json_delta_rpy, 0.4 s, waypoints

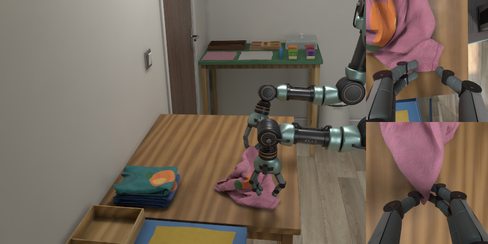R 516 -149 70, 27 30 -92, 96 -5 27, 0, tips 0 -11 147, 12 7 148, -12 5 148. L 470 158 64, 0 -13 -99, -96 29 -4, 32, tips 0 25 146, 12 -24 147, -12 -24 146. Base. Camera 545 1395 861, 14 -91 -39, -99 -13 -7

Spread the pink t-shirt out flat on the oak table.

{"right": {"position": {"x": 0.6, "y": -0.3, "z": 0.0}, "rotation": {"roll": 0.0, "pitch": -0.1, "yaw": -0.1}, "grip": 0.01, "thumb": {"thumb_x": 0.0, "thumb_y": 27.3, "thumb_z": -14.9}, "index": {"index_x": 0.0, "index_y": -20.0, "index_z": -10.7}, "middle": {"middle_x": 0.0, "middle_y": -21.0, "middle_z": -11.0}}, "left": {"position": {"x": 0.3, "y": 0.9, "z": -6.2}, "rotation": {"roll": 0.0, "pitch": 0.1, "yaw": -0.2}, "thumb": {"thumb_x": 0.0, "thumb_y": -0.1, "thumb_z": 0.0}, "index": {"index_x": 0.0, "index_y": 0.1, "index_z": 0.0}, "middle": {"middle_x": 0.0, "middle_y": 0.2, "middle_z": 0.0}}, "base": {"forward": -0.3, "left": 0.4, "turn_left": 0.0}}
